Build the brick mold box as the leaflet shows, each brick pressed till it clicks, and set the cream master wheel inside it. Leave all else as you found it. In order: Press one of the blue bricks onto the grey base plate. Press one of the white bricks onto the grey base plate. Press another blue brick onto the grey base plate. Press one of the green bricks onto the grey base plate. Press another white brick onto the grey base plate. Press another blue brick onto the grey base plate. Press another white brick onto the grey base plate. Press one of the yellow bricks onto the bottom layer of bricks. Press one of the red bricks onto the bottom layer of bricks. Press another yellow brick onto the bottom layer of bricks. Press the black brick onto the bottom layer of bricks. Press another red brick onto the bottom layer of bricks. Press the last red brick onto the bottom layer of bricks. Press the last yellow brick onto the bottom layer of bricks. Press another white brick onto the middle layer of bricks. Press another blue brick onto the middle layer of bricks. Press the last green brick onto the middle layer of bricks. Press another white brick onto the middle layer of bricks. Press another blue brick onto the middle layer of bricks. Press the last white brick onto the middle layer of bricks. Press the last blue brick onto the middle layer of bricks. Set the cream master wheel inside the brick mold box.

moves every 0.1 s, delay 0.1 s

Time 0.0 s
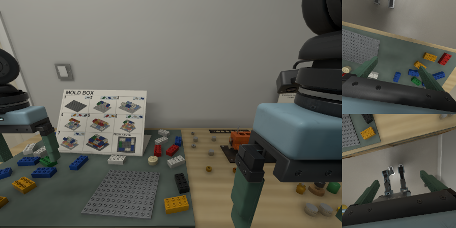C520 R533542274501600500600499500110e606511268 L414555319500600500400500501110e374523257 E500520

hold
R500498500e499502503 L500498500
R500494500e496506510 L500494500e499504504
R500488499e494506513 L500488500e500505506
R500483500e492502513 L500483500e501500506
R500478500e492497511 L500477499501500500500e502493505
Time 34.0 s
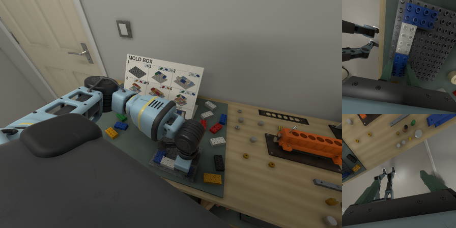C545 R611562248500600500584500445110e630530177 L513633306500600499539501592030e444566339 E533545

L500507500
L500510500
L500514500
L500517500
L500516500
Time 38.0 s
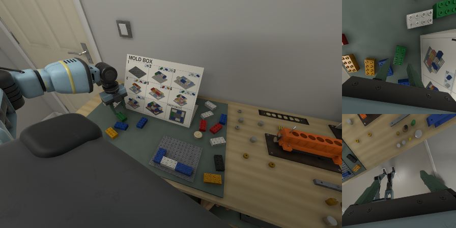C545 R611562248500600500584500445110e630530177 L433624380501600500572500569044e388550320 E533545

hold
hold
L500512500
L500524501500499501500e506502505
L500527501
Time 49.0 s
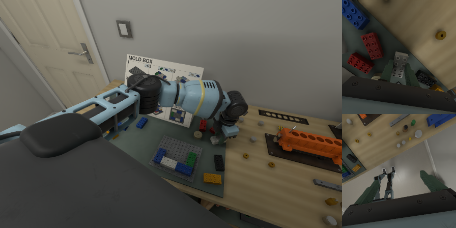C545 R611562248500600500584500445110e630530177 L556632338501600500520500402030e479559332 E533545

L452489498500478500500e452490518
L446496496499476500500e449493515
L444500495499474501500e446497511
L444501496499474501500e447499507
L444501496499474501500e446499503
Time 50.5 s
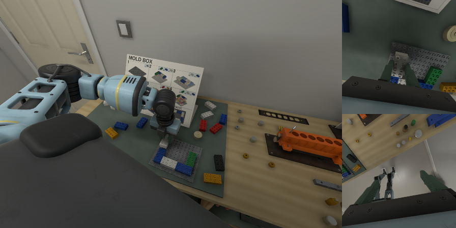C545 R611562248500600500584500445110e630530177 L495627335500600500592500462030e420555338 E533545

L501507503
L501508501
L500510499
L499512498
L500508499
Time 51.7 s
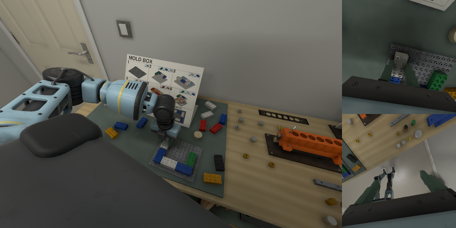C545 R611562248500600500584500445110e630530177 L495634335500600500592500461030e421558338 E533545

L500506500
L500510500
L500514500
L500517500
L500516500
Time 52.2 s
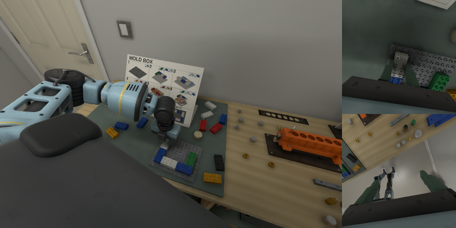C545 R611562248500600500584500445110e630530178 L496635336500600500592500461030e421559338 E533545

L500517500
hold
hold
L500509500
L500503500499500500511
L500501500
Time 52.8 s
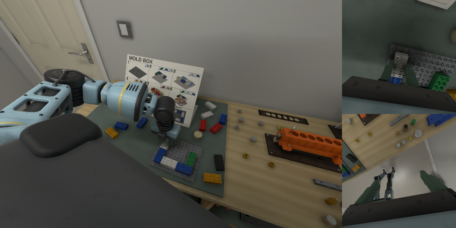C545 R611562248500600499584500445110e630530177 L495635336500600501592500461031e421559338 E533545

hold
hold
hold
hold
hold
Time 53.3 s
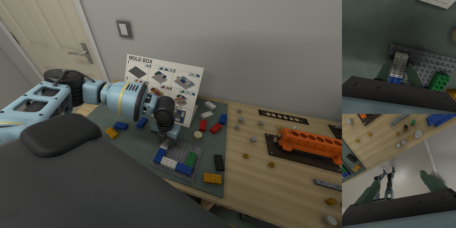C545 R611561248500600500584500445110e630530177 L495635335500600500592500461041e421559337 E533545

L500485500e498490501
L497472501500497500500
L484472508500487500500
L470484514500476500500
L462492519500470500500
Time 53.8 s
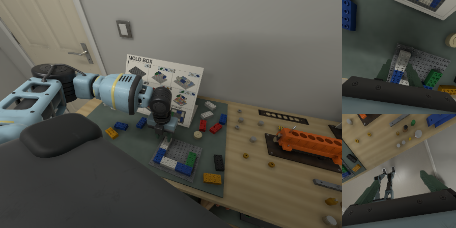C545 R611562248500600500584500445110e630530177 L491626338501600500596499473041e417555337 E533545

L458498521500467500500
L457501522500465500500
L457501521499464500503
L457501521499465501500
L457500522500465501500
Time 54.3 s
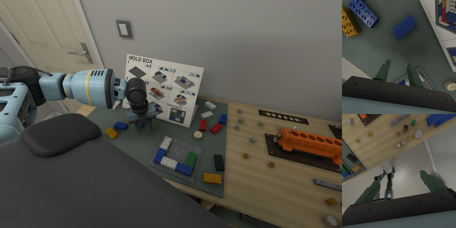C545 R611562248500600500584500445110e630530177 L471625348501600500596499529044e398552328 E533545

L457500521500465500500
L457501521500465500500
L457501521500466501500
L458500521500467501500
L465500517500472500500
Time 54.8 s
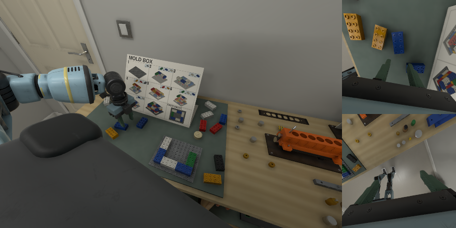C545 R611562248500600500584500445110e630530177 L446625361500600500553500585044e385550318 E533545

L474500513500478500500
L486500508500488500500
L495500503
hold
hold
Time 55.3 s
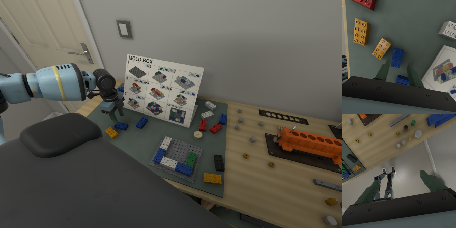C545 R611562248500600500584500445110e630530177 L436625366501600499529500596044e382549314 E533545

L501512496501500501500
L501523493
L501526495
L500521499
L500516500
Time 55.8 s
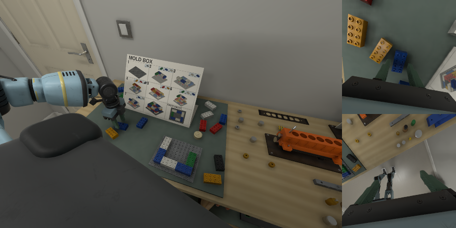C545 R611562248500600500584500445110e630530177 L436632364500600500529500596044e382550315 E533545

L500511500
hold
hold
L500500500
L500500500500500500460
L500500500500500500460
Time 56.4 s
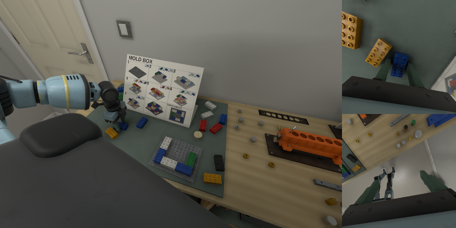C545 R611562248500600500584500445110e630530177 L436637364500600500529500596044e383551316 E533545

L500500500500500500460
hold
hold
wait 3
L500485499
L503471498
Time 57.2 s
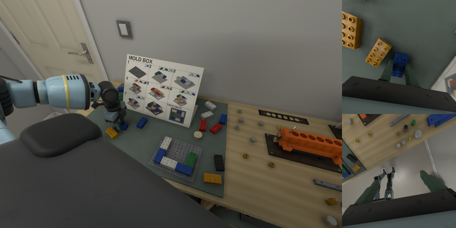C545 R611562248500600500584500445110e630530177 L436636364500600500529500596030e383551316 E533545

L515469494
L529477488500501500500e506496507
L540487485500502500500e515499515
L546495483500502500500
L547501480499502500500
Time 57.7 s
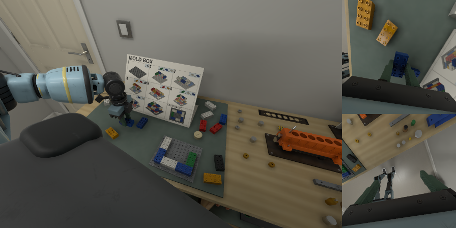C545 R611562248500600500584500445110e630530177 L449624359500600501531499595030e385549318 E533545

L548501480500502500500
L548500481500502500500
L549499481500502500500e534504523
L548500481500502500500
L548500481500502500500
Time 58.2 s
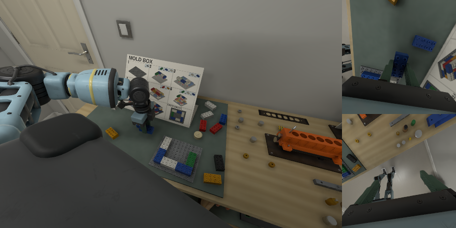C545 R611562248500600499584500445110e630530177 L475624348499600501534500594030e400552329 E533545

L548500480500502499500
L547500481500502499500
L547500481500502500500e545504514
L545501482500502500500e545504511
L534505487500502500500e534504507
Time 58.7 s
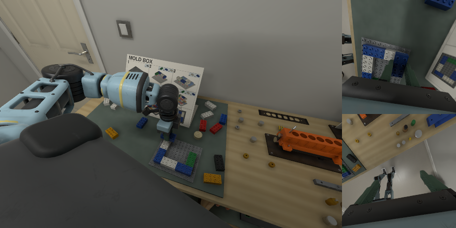C545 R611562248500600500584500445110e630530177 L501624337500600501537500593030e422556338 E533545

L519510492
L507508497
hold
hold
L500500500
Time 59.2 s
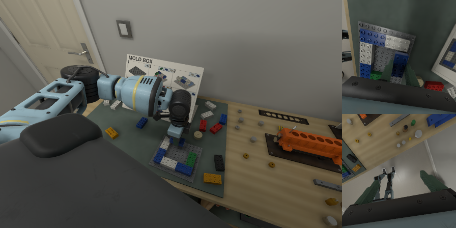C545 R611561248500600500584500445110e630530177 L508627334500600500539500592030e433558340 E533545

L500501500
L501506500
L501512499
L500514499
L500513500
L500508501
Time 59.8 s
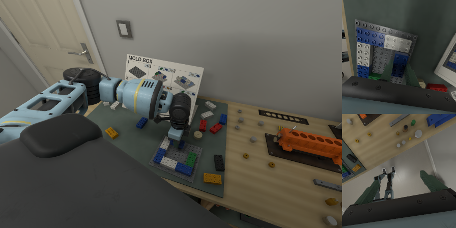C545 R611562248500600500584500445110e630530177 L508631334500600500539500592030e433560340 E533545

hold
hold
L499500500
hold
L499501500500501501500
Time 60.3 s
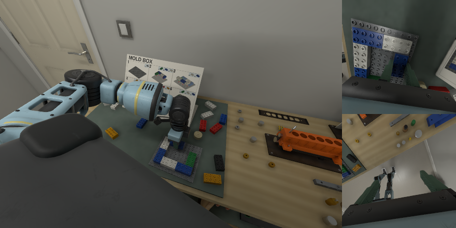C545 R611562248500600500584500445110e630530177 L508633334500600500539500592030e433561340 E533545

hold
L500502500
L500504500
L500507500
L500509500
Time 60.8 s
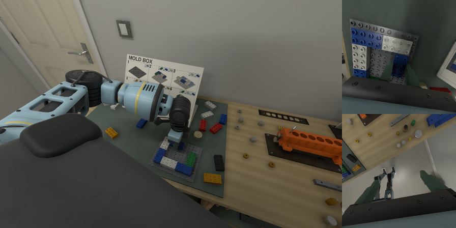C545 R611562248500600500584500445110e630530177 L508634334499600500539500592030e433561340 E533545

L499514500
L499518500
L499516500
hold
hold
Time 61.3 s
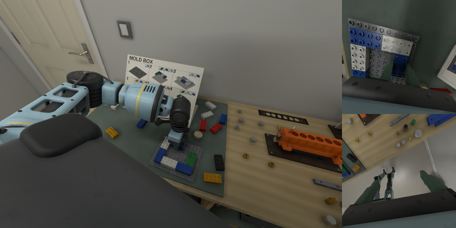C545 R611562248500600500584500445110e630530178 L508636335499600501539500592030e434562340 E533545

hold
L499509500
L499502500500500501511
L500501500
hold
L500499499
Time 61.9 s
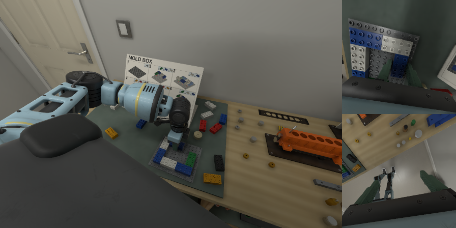C545 R611562248500600499584500445110e630530177 L508635334498600501539500592041e433562339 E533545

hold
hold
hold
L499484501
L496470503500498500500
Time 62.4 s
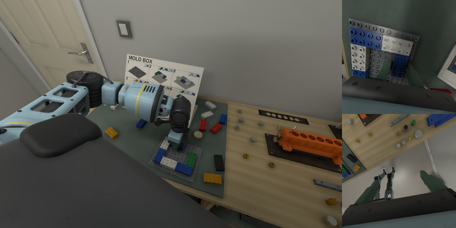C545 R611561248500600500584500445110e630530177 L508635334498600501539500592041e434562339 E533545

L483472513500491499500e480482499
L469484522500485500500
L459492530500480500500
L456499533500478500500
L455500534500478500500
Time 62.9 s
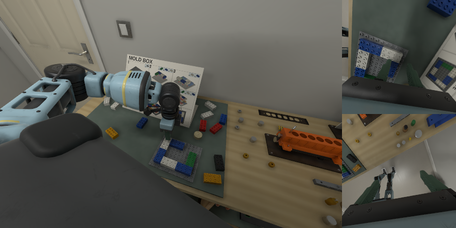C545 R611562248500600500584500445110e630530177 L497625343499600501521500598041e421555338 E533545

L455500533500478500500
L456500533500478500500
L456501534500478500500e474493488
L455501534500478500500
L456500534501478500503
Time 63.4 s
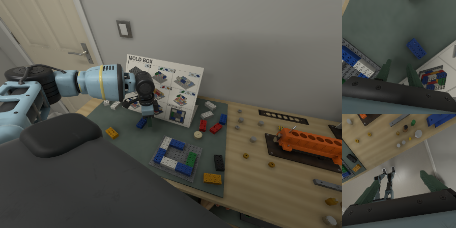C545 R611562248500600500584500445110e630530177 L473625361499600500479500598041e404553331 E533545

L456499533501478500500
L455500533500478500500
L455500534500478500500
L456500534500478500500
L456500533501478500500
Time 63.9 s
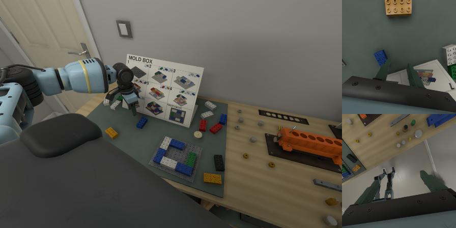C545 R611561248500600500584500445110e630530177 L449624379499600500442500581044e395552326 E533545

L456500533501478500500e501498501
L456500534501478500500e506498504
L458500534501479500500
L463501528500482500500
L472501521500486500500
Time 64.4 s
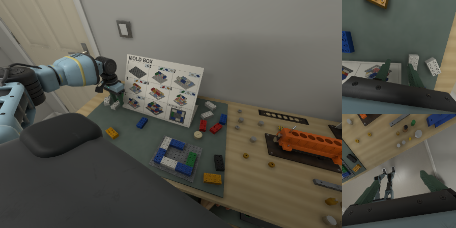C545 R611562248500600500584500445110e630530177 L428624396500600500416500555044e397552328 E533545

L486500511501492500500
L496500503
L500500500
hold
L500502500
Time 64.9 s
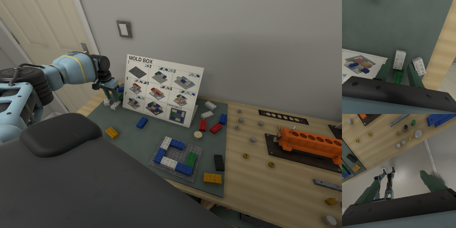C545 R611562248500600500584500445110e630530177 L418625403500600500408500539044e400553330 E533545

L498512499500499501500
L497523498499498501500
L498526498
L500522500
L500515500
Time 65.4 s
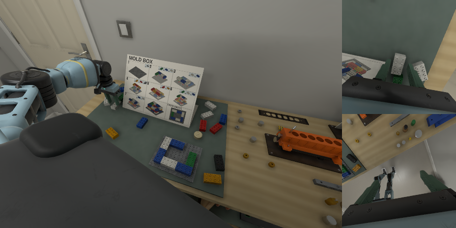C545 R611562248500600500584500445110e630530177 L417632403499600500407499538044e402556330 E533545

L500510500
L500505500
hold
hold
L500500500500500500460
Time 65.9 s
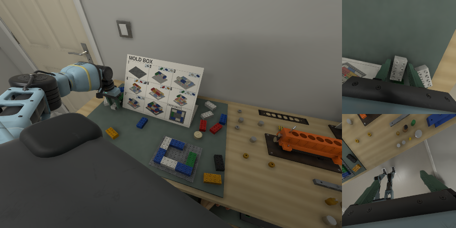C545 R611562248500600500584500445110e630530177 L417637403499600500407500538044e404559331 E533545

L500500500500500500460
L500500500500500500464
hold
hold
hold
L500484499
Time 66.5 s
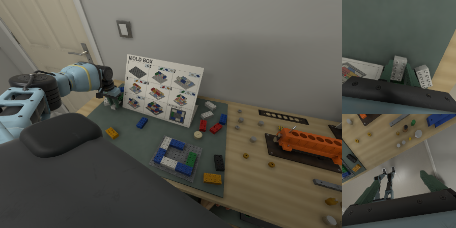C545 R611562248500600500584500445110e630530177 L417637403499600500407500538030e404559331 E533545

L501469496500501500500
L506469484500506500500
L511479470500511500500
L516488459500515499500
L521495453499518499500
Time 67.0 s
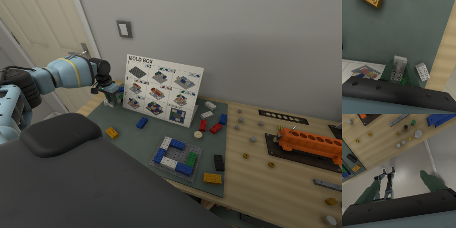C545 R611562248500600500584500445110e630530177 L420625394499600501412499548030e394553325 E533545

L527500454499519500500
L533501459499519500500
L540501465499519500500
L545501470499519500500e506499506
L548501473499519499500e511499511
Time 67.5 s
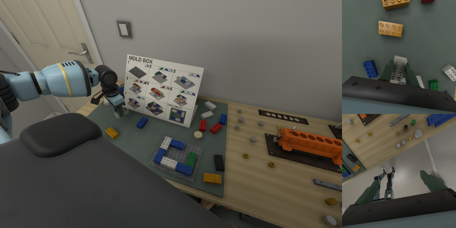C545 R611562248500600500584500445110e630530177 L435624374499600501431499573030e385550318 E533545

L549500475500519499500
L549500474500519500500
L550499475500519500500
L549500475499519500500
L549501475499519500500
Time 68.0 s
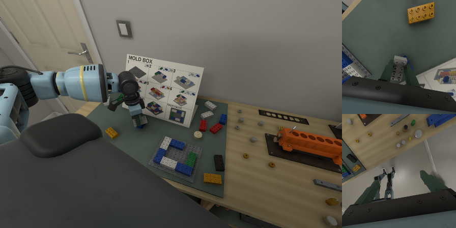C545 R611561248500600500584500445110e630530177 L463624358500600500464500593030e394551325 E533545

L549500475500519500500
L550500476500519499500
L549500476500519499500e539504517
L549500475500519500500e542503516
L549500475500519500500e545502515
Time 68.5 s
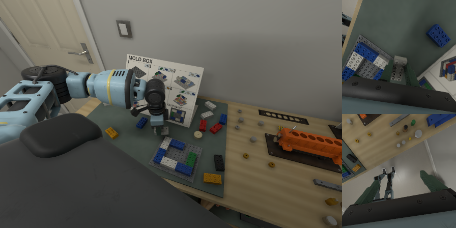C545 R611562248500600500584500445110e630530177 L490624345500600500499500600030e412555335 E533545

L549501475499519500500e547505512
L549500476500519499500e548506509
L549499476500518499500e549505506
L538506480500514500500
L524509488500509500500
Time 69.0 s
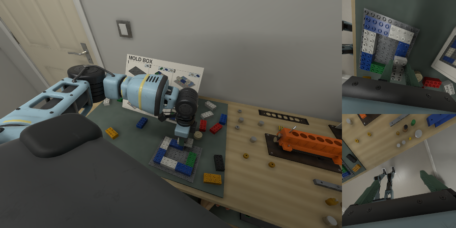C545 R611562248500600499584500445110e630530177 L516625331500600500533500594030e437557341 E533545

L510509494500505500500
L503504499
L500500500500500499500
hold
L500500500
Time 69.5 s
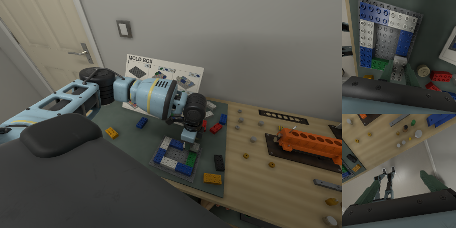C545 R611562248500600500584500445110e630530177 L520627329501600500539500592030e444560340 E533545

L501505501
L502510501
L501513500500501501500
L500514500
L499510500
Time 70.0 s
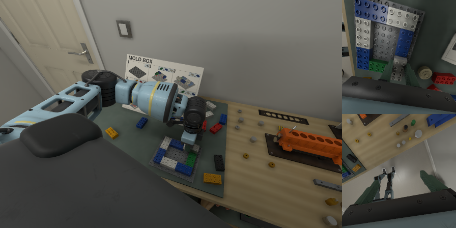C545 R611562248500600500584500445110e630530177 L520632329500600500539500592030e445561340 E533545

hold
hold
hold
L500501500501499500500
L499501500
L499502499
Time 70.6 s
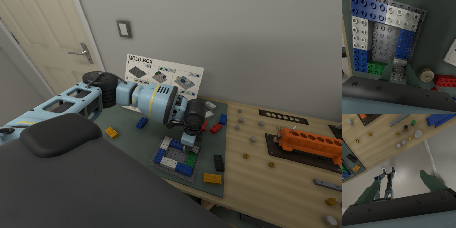C545 R611562248500600500584500445110e630530177 L520633329500600500539500592030e445563340 E533545

L500504500
L500507500500500501500
L500510500501500502500
L500514500501500503500
L500518500
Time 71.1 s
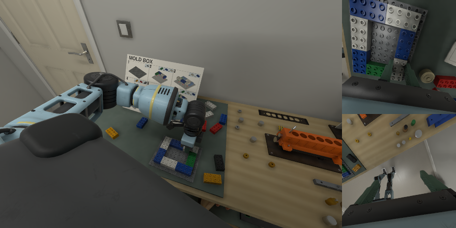C545 R611562248500600500584500445110e630530177 L520635329499600501539499592030e446563340 E533545

L500516500500500502500
hold
hold
hold
L500509500499500498500
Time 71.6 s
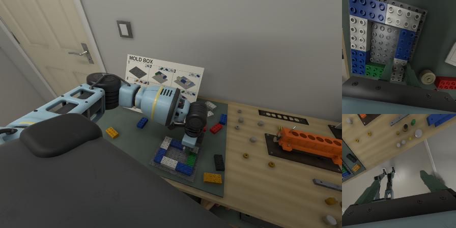C545 R611562248500600500584500445110e630530178 L520635330497600502539499592030e448564340 E533545

L500502500499500497511
L500501500499500497500
hold
hold
hold
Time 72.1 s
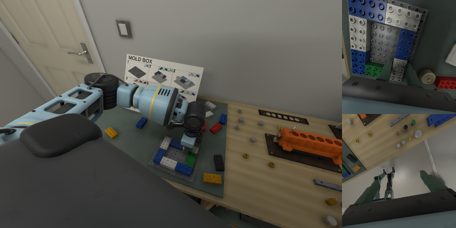C545 R611561248500600500584500445110e630530177 L520635329499600501539499592041e446564340 E533545

hold
hold
hold
L500485499e499489502
L502471496500499500500
L510471484500496500500
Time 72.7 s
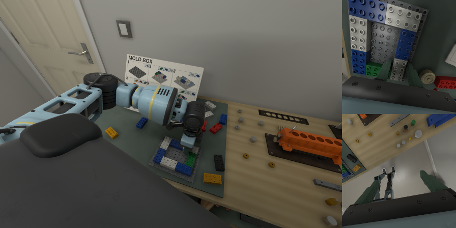C545 R611561248500600500584500445110e630530177 L520633329500600501539499592041e445562340 E533545

L517483468499494500503
L523492459499492500500
L526498455500491500500
L526501453500491500500e539506492
L525501454500492500500e539505490
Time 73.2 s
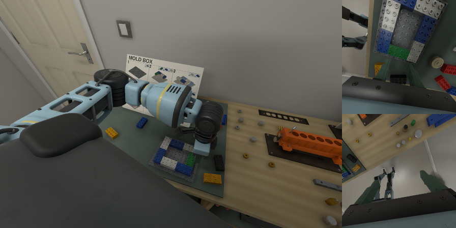C545 R611562248500600500584500445110e630530177 L528624315500600500530500596044e457561339 E533545

L521501463499493499500e532505490
L516501471499494499500
L508500485
hold
hold
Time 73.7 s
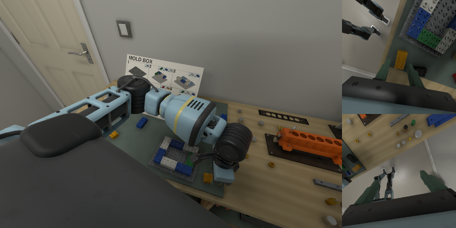C545 R611562248500600500584500445110e630530177 L538625295501600500517500599044e472563335 E533545

L500501500
hold
L502503502
L505507505500499501500
L505511506500498501500
